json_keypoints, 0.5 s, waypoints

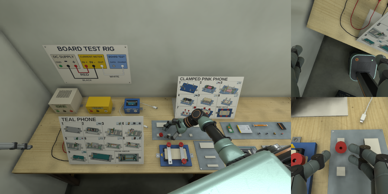R 445 -279 47, 20 65 -73, 95 -30 0, 31, tips 0 -25 145, 12 24 146, -12 24 147. L 466 408 309, 17 0 -98, 0 -100 0, 126, tips 0 75 145, 12 -74 147, -12 -74 147. Base. Head -20 49. Camera 126 -26 833, 61 -22 -76, -34 -94 0
{"right": {"points": [420.9, -357.8, 134.1, 420.9, -271.8, 46.6, 469.8, -287.0, 46.6], "thumb": [0.0, -24.7, 145.3], "index": [11.5, 23.7, 146.4], "middle": [-11.5, 23.7, 147.0]}, "left": {"points": [445.5, 407.9, 427.5, 466.4, 334.7, 309.5, 466.5, 480.8, 309.3], "thumb": [0.0, 75.1, 145.4], "index": [11.5, -74.1, 146.5], "middle": [-11.5, -74.1, 146.5]}, "base": [0.0, 0.0, 0.000], "head": [-0.347, 0.856]}

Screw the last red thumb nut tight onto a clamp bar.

{"right": {"points": [426.2, -331.5, 110.6, 428.1, -250.1, 18.9, 476.7, -265.8, 20.3], "thumb": [0.0, -24.8, 145.3], "index": [11.5, 24.2, 146.8], "middle": [-11.5, 23.5, 147.0]}, "left": {"points": [445.2, 408.4, 427.5, 466.1, 335.1, 309.5, 466.2, 481.2, 309.1]}, "base": [0.0, -0.2, 0.000], "head": [-0.345, 0.857]}
